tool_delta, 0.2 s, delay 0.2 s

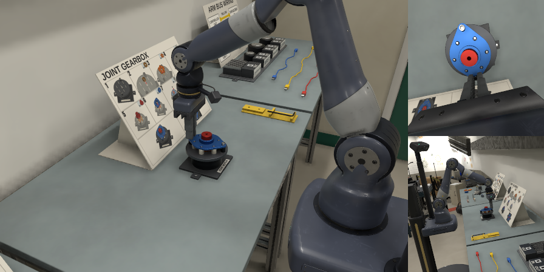R -37 494 852, 0 100 1, -37 1 -93, 9. Base. Camera 584, 0 51 86, 100 0 0

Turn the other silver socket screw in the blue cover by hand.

R500501500500500496510
